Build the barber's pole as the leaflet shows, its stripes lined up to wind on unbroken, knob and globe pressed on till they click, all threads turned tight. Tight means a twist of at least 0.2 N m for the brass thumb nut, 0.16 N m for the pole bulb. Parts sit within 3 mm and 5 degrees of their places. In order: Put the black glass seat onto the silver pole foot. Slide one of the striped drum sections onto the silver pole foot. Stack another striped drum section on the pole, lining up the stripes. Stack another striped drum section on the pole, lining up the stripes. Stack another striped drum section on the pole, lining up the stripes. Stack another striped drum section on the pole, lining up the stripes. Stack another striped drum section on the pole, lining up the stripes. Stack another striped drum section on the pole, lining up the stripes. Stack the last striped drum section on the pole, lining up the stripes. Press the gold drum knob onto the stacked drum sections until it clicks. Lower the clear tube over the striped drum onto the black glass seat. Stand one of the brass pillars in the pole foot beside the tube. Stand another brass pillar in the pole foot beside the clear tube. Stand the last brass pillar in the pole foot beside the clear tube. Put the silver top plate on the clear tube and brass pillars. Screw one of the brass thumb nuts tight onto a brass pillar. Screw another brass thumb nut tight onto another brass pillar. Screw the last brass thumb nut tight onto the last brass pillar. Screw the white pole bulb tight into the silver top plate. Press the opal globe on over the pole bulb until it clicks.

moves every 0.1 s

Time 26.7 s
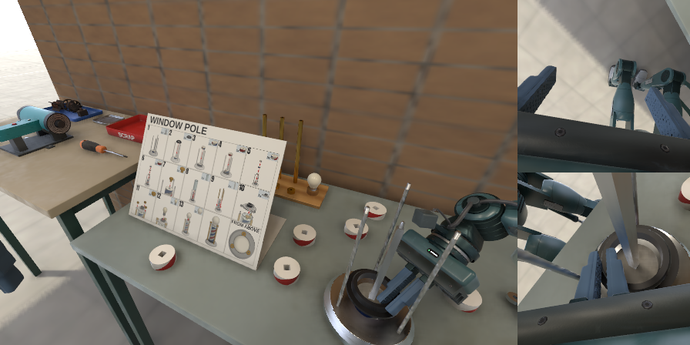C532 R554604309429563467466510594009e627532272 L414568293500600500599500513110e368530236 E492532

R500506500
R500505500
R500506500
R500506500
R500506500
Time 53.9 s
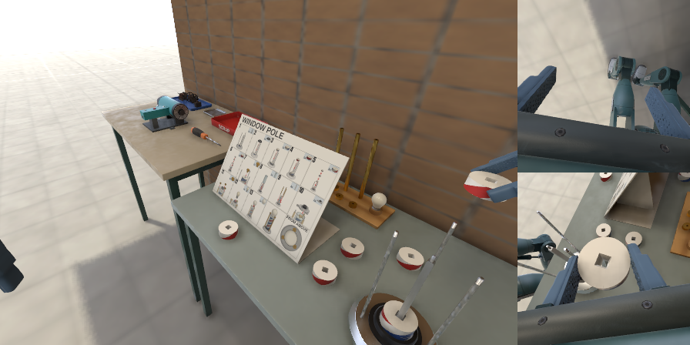C532 R594560335429566524532500595057e631562257 L414567293500600500599500513110e368530236 E492532

R490501493
R480503485
R468505476500500501500
R460506470501500501500
R456506468
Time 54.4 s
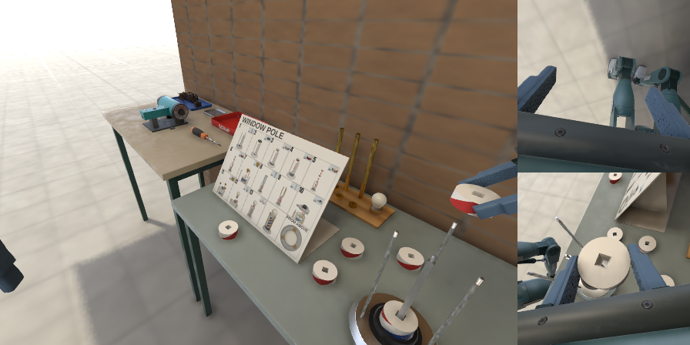C532 R581562326429565525533499594057e628573254 L414567293500600500599500513110e368530236 E492532

R457508468
R465520474
R475531482500500501500
R487534490
R496529497
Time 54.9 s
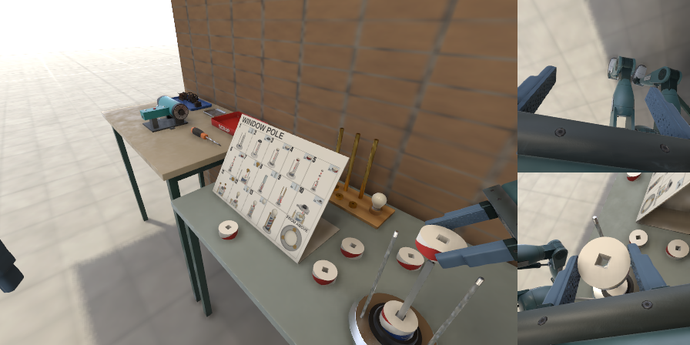C532 R565573314428565526533499594057e622588247 L414567293500600500599500513110e368530236 E492532

R500523500
R500519500
R500521500
R500528501
R500532501
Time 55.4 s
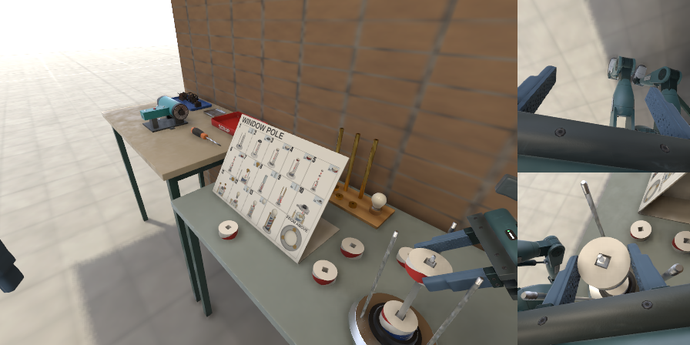C532 R565586314428565525533499594057e617595241 L414567293500600500599500513110e368530236 E492532

R500535501
R500537501
R500536501
R499536501
R499535501
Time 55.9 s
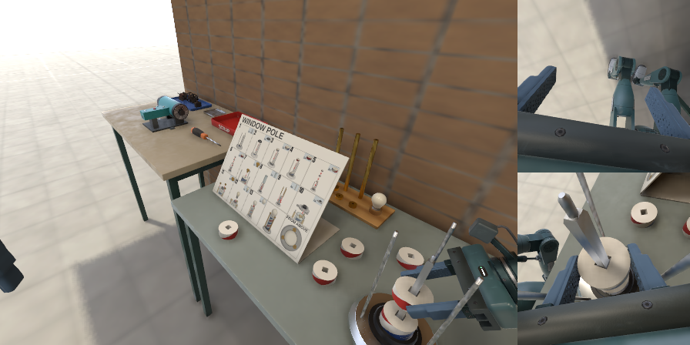C532 R565605314428565525533499594057e610601232 L414567293500600500599500513110e368530236 E492532

R499531501
R499525501
R500516502
R499509502
hold
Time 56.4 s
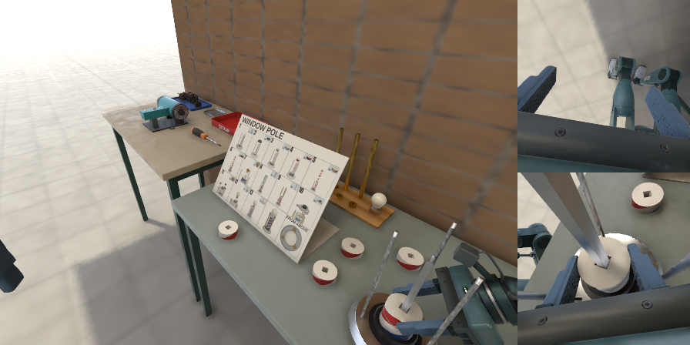C532 R565616314428565525533500594057e607603229 L414567293500600500599500513110e368530236 E492532

hold
hold
R500500500500500500500
hold
hold
hold
R500500500
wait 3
R500500500500500500510
R500500500500500500507
hold
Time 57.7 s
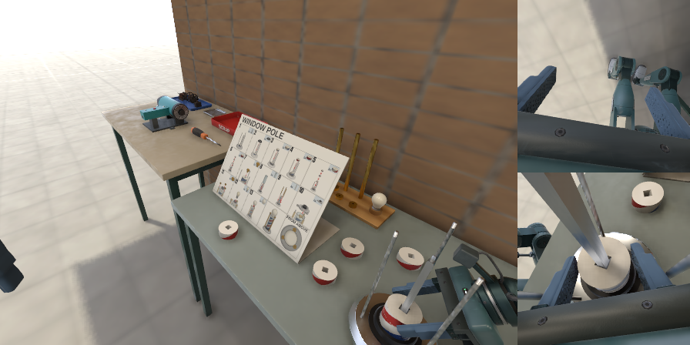C532 R565616314428565525533499594064e607603228 L414567293500600500599500513110e368530236 E492532

hold
R503498499
R512489497
R521480494
R525476492
